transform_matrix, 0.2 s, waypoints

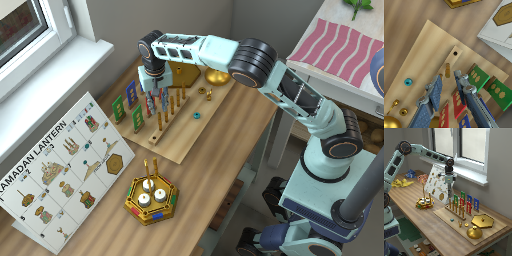R 595 58 164, 0 1 -100, 65 76 0, 29. Base. Camera 70 757 1242, 29 -51 -81, -87 -50 1
matrix: -0.757 0.654 -0.003 0.595 0.654 0.757 0.005 0.058 0.006 0.002 -1.000 0.164; gripper: 0.029
base: 0.000 0.000 0.000

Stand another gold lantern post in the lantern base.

matrix: -0.756 0.654 0.002 0.596 0.654 0.756 0.003 0.057 0.001 0.003 -1.000 0.162
